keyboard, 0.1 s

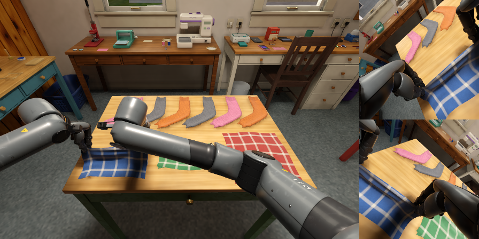R -150 493 409, 1 98 -21, -6 21 97, 0, tips 16 40 124, 24 52 125, 6 51 125, -14 42 56. L -351 494 406, -1 98 -19, -4 -20 -98, 0, tips 16 -36 125, 24 -50 125, 6 -49 125, -14 -43 56. Base. Head -5 41. Camera 687, 0 66 75, 100 0 0

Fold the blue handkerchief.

R> f5 w6 k1 L> f4 w7 k1
